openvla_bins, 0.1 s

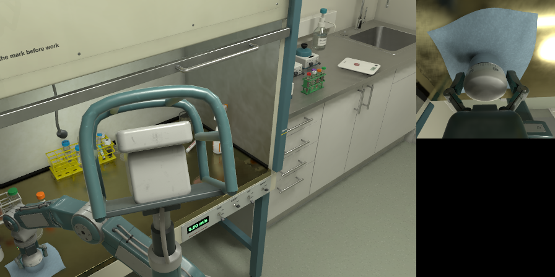R -588 415 1410, 1 84 54, 78 -34 52, 70. Base. Camera 1941, 0 -84 -55

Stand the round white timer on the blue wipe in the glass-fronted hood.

128 125 126 128 128 128 255 128 128 128
